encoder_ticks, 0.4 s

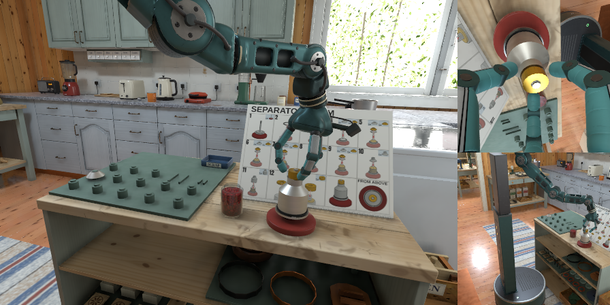R joints 41 41 48 3 -64 171, 476 -358 139, -20 14 -97, -81 54 25, 46, tips 0 -32 152, 27 15 153, -27 15 153. Torso joints 800. Base. Camera -102 -421 340, 89 37 -28, 39 -92 3
2517,2517,2598,2087,1325,3999,46,0,-32,152,27,15,153,-27,15,153,800,0,0,2048

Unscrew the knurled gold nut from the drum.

2517,2511,2605,2087,1325,3999,46,0,-31,152,27,16,153,-27,16,153,800,0,0,2048
